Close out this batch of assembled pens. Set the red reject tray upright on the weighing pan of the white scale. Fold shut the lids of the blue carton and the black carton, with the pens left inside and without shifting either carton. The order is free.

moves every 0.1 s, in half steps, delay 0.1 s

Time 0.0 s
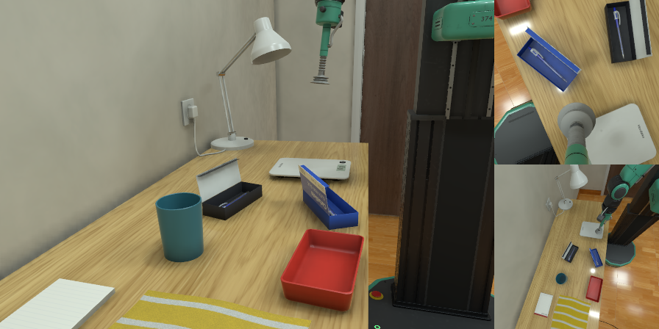C516 R541516464488599489420496559040e602389478

hold
R488502498502496504500
R470506499504492508500
R446514498509486514500
R424522497511478520500
R410530498513474522500
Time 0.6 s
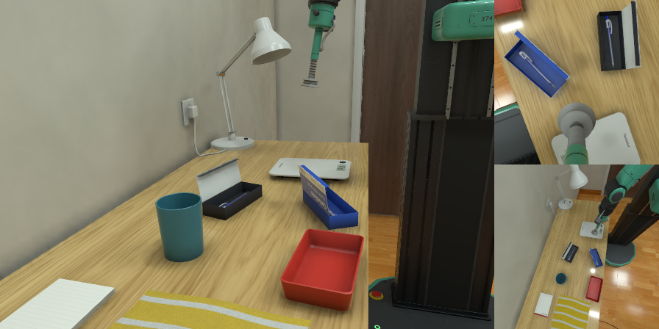C516 R530518464480598493415486550040e597393476

R406538498513474524500
R404544498511474524500
R406550498509474522500
R404552498507474520500
R406552498509474522500
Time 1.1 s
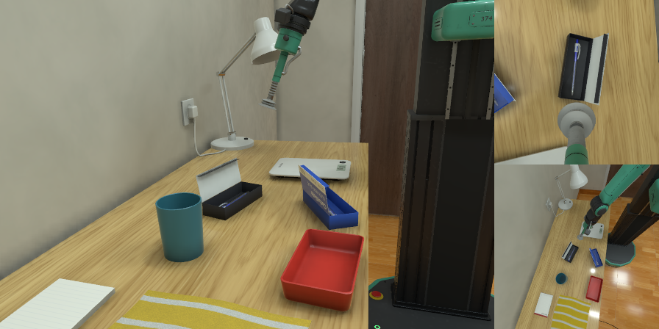C516 R505530463464593495410467527040e583408474

R406552500509476522500
R408550500507480520500
R406548500507486516500
R408548498505490514500
R422540497502494512500
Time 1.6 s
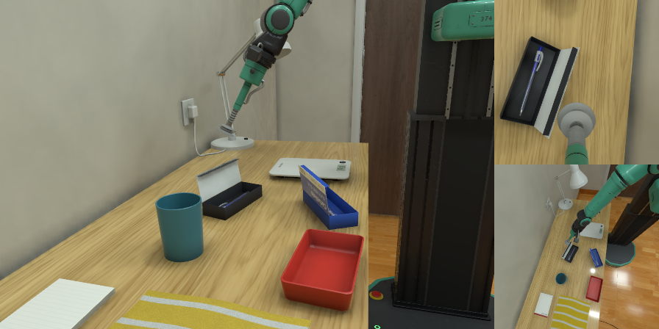C516 R480544463452588494412453509040e571430474

R442530500502496510500
R466514499
R488506500
hold
hold
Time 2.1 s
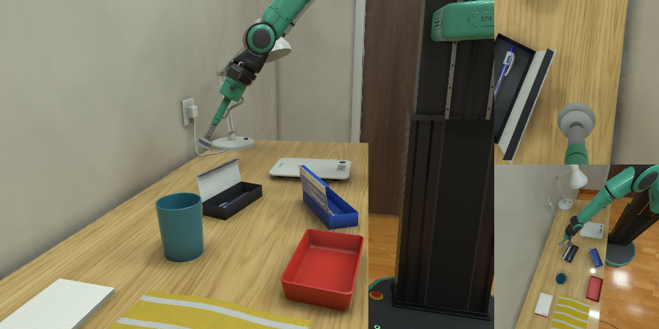C516 R471549463449586494414449507040e568440474

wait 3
R502496500
hold
hold
R504500500
R508518496
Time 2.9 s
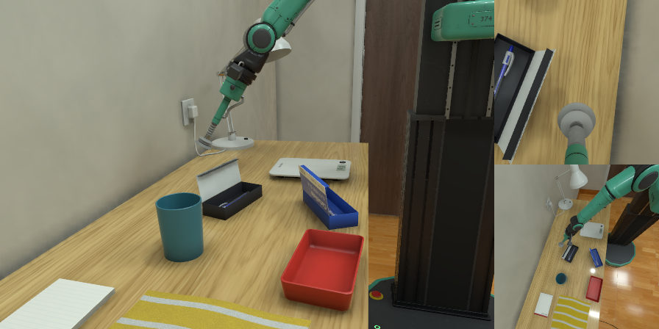C516 R472548463448585494414449507040e568440474

R514536493500498500500
R518546491
R516542489500498502500
R522532487498498502500
R525520485500496502500
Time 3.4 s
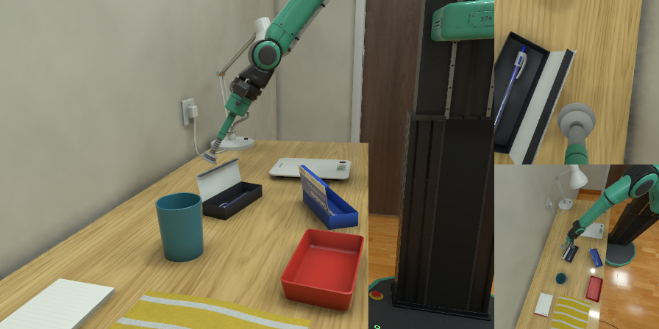C516 R475558461449585493414449506040e568445473

R529512483500496500500
R529510481500496500500
R527512483500496500500
R529520485500496500500
R525522485
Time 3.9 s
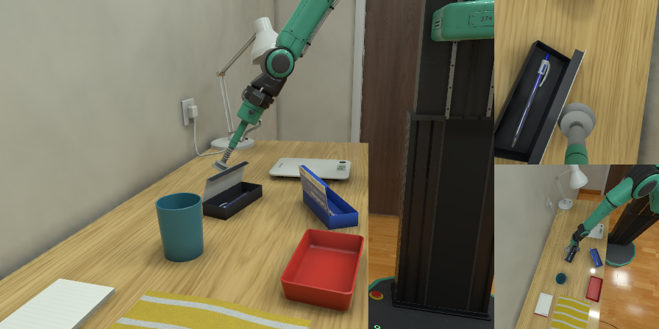C516 R481562457448585492414449503040e569445471

R523526485500498500500
R520530487500496500500
R516534491
R508530494
R502524496
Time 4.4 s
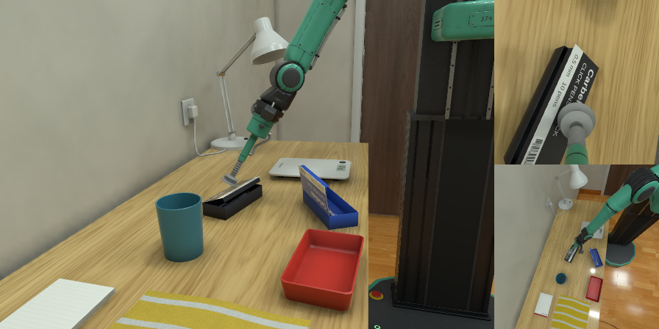C516 R486571454449585490414449501040e570450469

R500514498
R500504500
hold
hold
R500502500
R498504500
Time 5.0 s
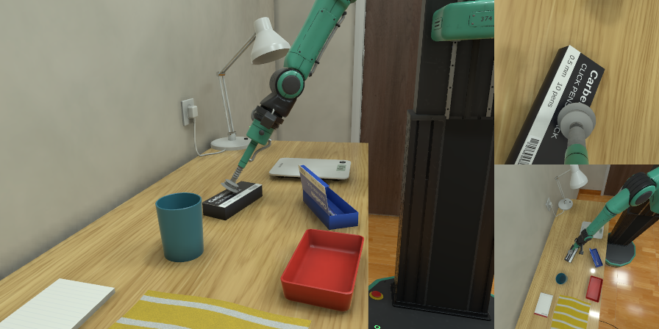C516 R486573453449585490414448501040e569452469

R500504500
hold
hold
R506482498
R514466493500498500500
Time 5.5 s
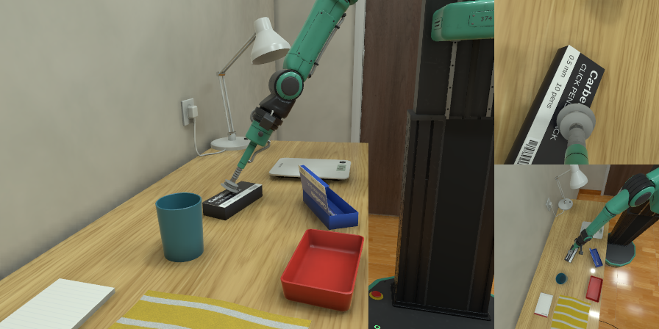C516 R486573453449585490414449501040e569452469

R533456479500494498500
R559460466500492496500
R572462457500490496500
R578462455502488496500
R578464455502486496500
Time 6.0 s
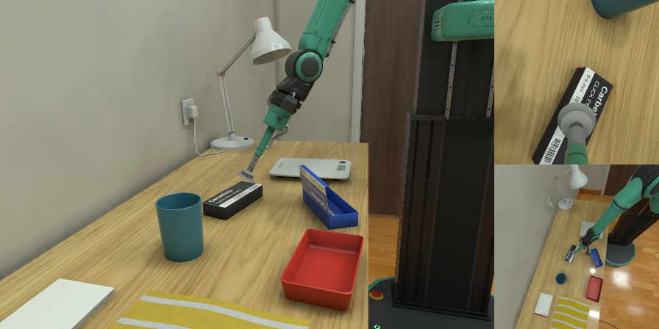C516 R500562445452587487413451495040e574436464

R578466453500486496500
R576466455500486496500
R570468457502488496500
R557474468502490498500
R539484476500492498500
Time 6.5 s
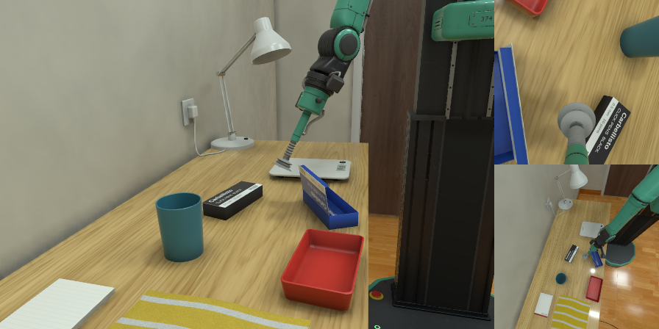C516 R518554434455588483413453484040e581423459

R520490487
hold
hold
hold
hold
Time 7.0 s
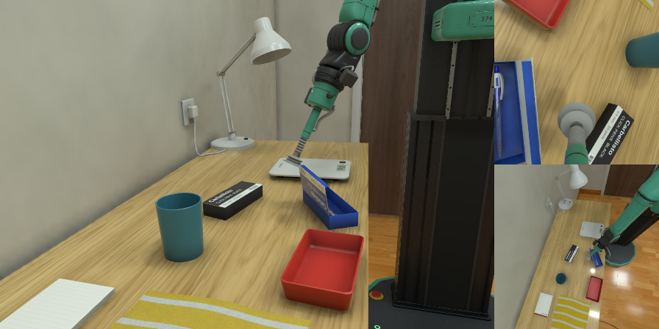C516 R521553432456588482413454483040e583422458

R510514506
R518528509
R524532509
R522520507
R528514507500498500500
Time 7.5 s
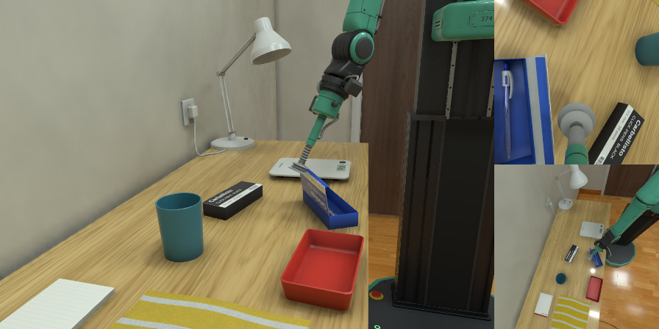C516 R525559434456588482413454483040e582425458

R532510507
R532510507500498500500
R530514507
R528518505500498500500
R528522505
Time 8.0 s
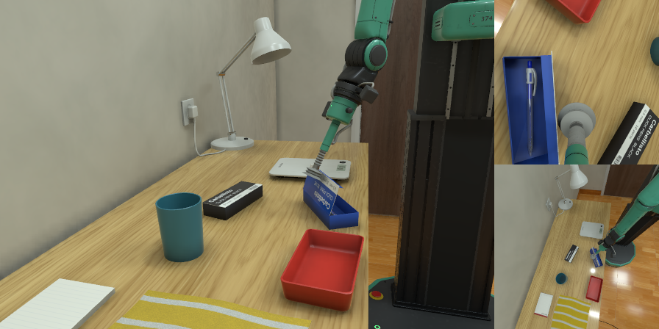C516 R532563435457588481413454481040e583426457

R526524505
R524528505500498500500
R516530503
R512534504
R506530502
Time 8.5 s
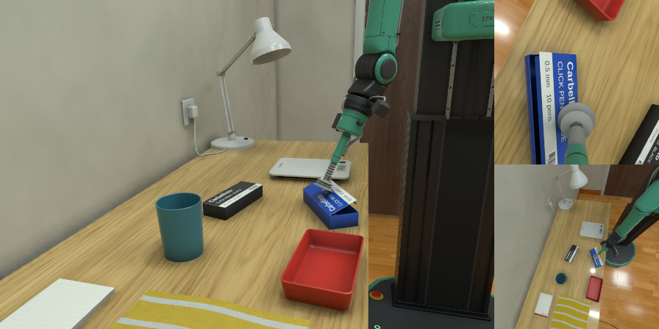C516 R537569436457588481414454480040e583431456

R502524500
R498512500
R502506500
hold
hold
